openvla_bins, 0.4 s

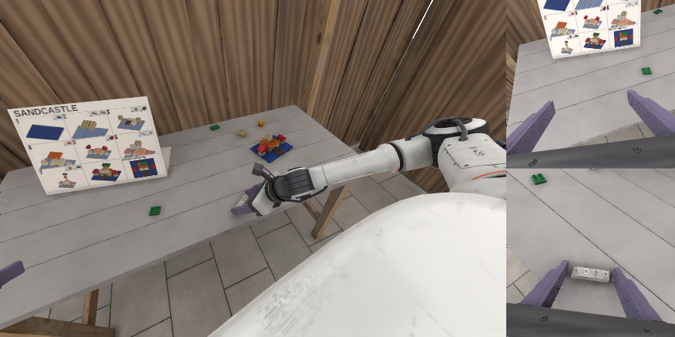R -37 113 641, -56 31 77, 49 -62 61, 78. L -501 196 326, -18 -9 98, 97 -17 16, 128. Base. Camera 560, 0 -70 -72

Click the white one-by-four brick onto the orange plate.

128 128 128 128 128 128 78 128 128 128 128 128 128 255 128 128 128
